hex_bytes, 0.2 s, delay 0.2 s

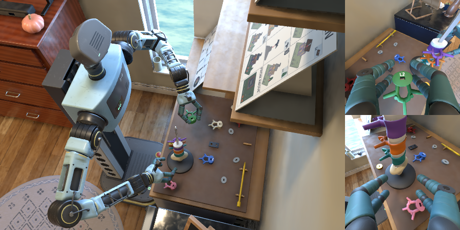R -135 1375 510, 53 64 56, 73 0 -69, 58, tips 19 -37 131, 19 37 131, -19 37 131, -19 -37 131. L -9 1274 707, 26 66 -71, -94 1 -34, 31, tips 19 23 131, 19 -24 131, -19 -26 131, -19 27 132. Base. Camera 2257, -7 87 50, 100 8 0

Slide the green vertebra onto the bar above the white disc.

8008008008008008007AE800800800800800800800800800800800800A3A91A6EE79E7FC85AB9C80080080080080080080080D7FA8007F27F9800800800
